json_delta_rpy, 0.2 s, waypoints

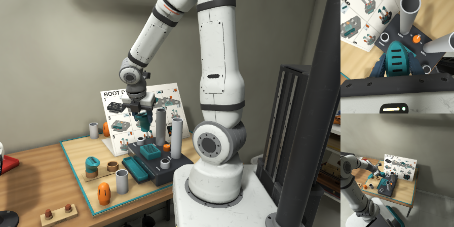R 276 -298 230, -14 -41 -90, -95 31 1, 46. Base. Camera 228 565 574, -6 -94 -35, -100 5 3

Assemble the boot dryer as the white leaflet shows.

{"arm": {"position": {"x": -7.9, "y": -11.9, "z": 25.9}, "rotation": {"roll": 0.1, "pitch": -0.1, "yaw": -10.0}, "grip": 0.31}}
